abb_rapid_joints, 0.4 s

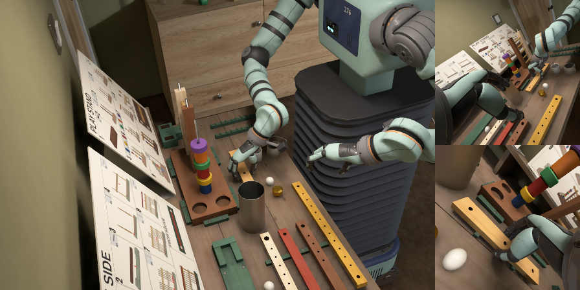R joints 52 3 -72 79 41 -101 116, 423 101 22, 0 0 -100, 100 -1 0, 28, tips 13 17 104, 18 57 106, 3 57 106. L joints -23 43 31 135 110 -82 9, 292 331 202, 10 -34 -93, -87 43 -25, 57, tips 12 -4 104, 18 -74 105, 3 -74 106. Torso joints 307. Base. Camera 691 941 882, -18 -75 -64, -95 30 -9
T_ROB_R: MoveAbsJ [52.4,3.0,-72.0,79.5,40.8,-101.4,116.2], vmax, fine, tool0;
T_ROB_R: g_MoveTo 27.6;
T_ROB_R: Set_thumb [12.8,16.7,104.3];
T_ROB_R: Set_index [18.0,57.0,105.5];
T_ROB_R: Set_middle [3.0,56.7,105.6];
T_ROB_L: MoveAbsJ [-22.8,42.8,31.3,134.7,109.9,-82.4,9.3], vmax, fine, tool0;
T_ROB_L: g_MoveTo 57.2;
T_ROB_L: Set_thumb [12.2,-4.3,104.4];
T_ROB_L: Set_index [17.5,-74.0,105.2];
T_ROB_L: Set_middle [2.9,-74.3,105.6];
Set_torso [307.1];
Set_base [0.0,0.0,0.0];

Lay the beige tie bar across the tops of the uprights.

T_ROB_R: MoveAbsJ [52.5,3.3,-69.8,82.2,42.6,-105.2,116.3], vmax, fine, tool0;
T_ROB_R: g_MoveTo 10.7;
T_ROB_R: Set_thumb [13.8,30.3,101.8];
T_ROB_R: Set_index [17.0,50.9,103.5];
T_ROB_R: Set_middle [4.0,52.3,103.6];
T_ROB_L: g_MoveTo 57.7;
T_ROB_L: Set_thumb [12.3,-3.8,104.4];
T_ROB_L: Set_index [17.5,-74.2,105.1];
T_ROB_L: Set_middle [3.0,-74.5,105.6];
Set_base [0.1,0.0,0.0];
